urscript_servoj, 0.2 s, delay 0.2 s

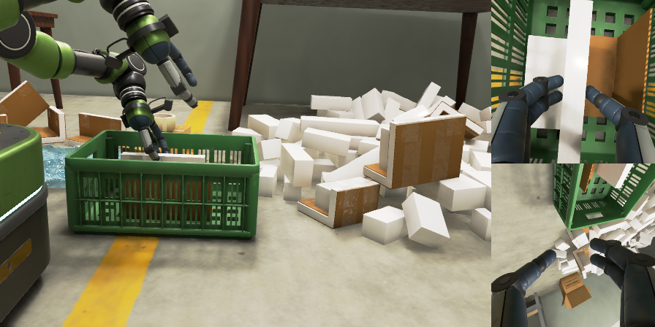R joints -59 19 91 -36 -101 -37, 459 240 326, 49 45 -75, -25 89 38, 44, tips 0 -31 145, 12 30 147, -12 30 147. L joints 61 4 78 38 -108 23, 368 501 127, 42 0 -91, 0 -100 0, 26, tips 0 22 145, 12 -21 147, -12 -21 147. Torso joints 44. Camera 544 -576 419, 3 96 -26, 100 -2 5
servoj([-1.0326, 0.3247, 1.5813, -0.6239, -1.7627, -0.6404]) # right
rq_move(167) # right
set_thumb([0.000, -0.031, 0.145]) # right
set_index([0.012, 0.030, 0.147]) # right
set_middle([-0.012, 0.030, 0.147]) # right
servoj([1.0661, 0.0758, 1.3573, 0.6702, -1.8802, 0.4025]) # left
rq_move(203) # left
set_thumb([0.000, 0.022, 0.145]) # left
set_index([0.012, -0.021, 0.147]) # left
set_middle([-0.012, -0.021, 0.147]) # left
set_torso([0.044])

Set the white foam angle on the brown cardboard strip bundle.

servoj([-1.0326, 0.3250, 1.5796, -0.6237, -1.7617, -0.6397]) # right
rq_move(166) # right
set_thumb([0.000, -0.031, 0.146]) # right
set_index([0.012, 0.030, 0.146]) # right
set_middle([-0.012, 0.030, 0.146]) # right
servoj([1.0657, 0.0960, 1.2595, 0.6567, -1.8193, 0.3543]) # left
rq_move(245) # left
set_thumb([0.000, 0.010, 0.142]) # left
set_index([0.012, -0.011, 0.144]) # left
set_middle([-0.012, -0.011, 0.144]) # left
